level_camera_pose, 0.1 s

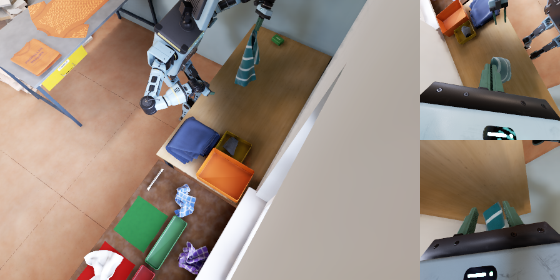R -43 1530 1031, 48 80 36, -60 0 80, 55. L 249 1175 1229, -34 82 -46, -32 35 88, 2. Base. Camera 1725, -3 92 39, 100 3 0
R489882508548580536440500580055 L562794557466582454468535588002 B500500500

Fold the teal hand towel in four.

L562794557466582454468535588000
